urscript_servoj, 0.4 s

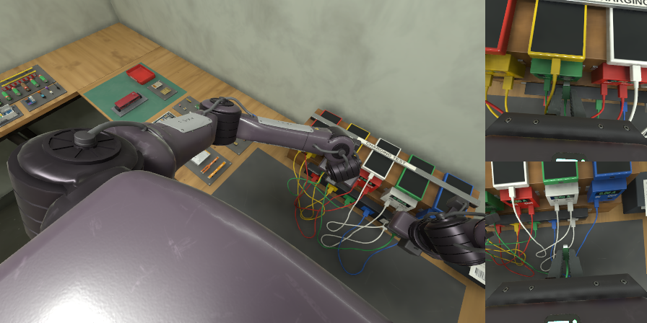R joints 80 55 -99 116 -66 -30 147, 466 -199 1018, 34 0 -94, -1 -100 0, 11. L joints 57 16 -81 75 -51 -51 123, 580 5 940, 50 -1 -87, -2 -100 0, 14. Torso joints 890. Base. Camera 110 41 1586, 40 33 -85, 63 -78 0
servoj([1.3966, 0.9538, -1.7285, 2.0321, -1.1492, -0.5270, 2.5697]) # right
rq_move(230) # right
servoj([0.9974, 0.2793, -1.4193, 1.3121, -0.8870, -0.8880, 2.1542]) # left
rq_move(222) # left
set_torso([0.890])
set_base([0.000, 0.000, 0.0000])

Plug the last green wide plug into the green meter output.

servoj([1.3962, 0.9512, -1.7285, 2.0251, -1.1477, -0.5239, 2.5657]) # right
rq_move(255) # right
servoj([1.0085, 0.2596, -1.4180, 1.2587, -0.8696, -0.8624, 2.1226]) # left
rq_move(255) # left
set_base([0.000, 0.000, -0.0004])
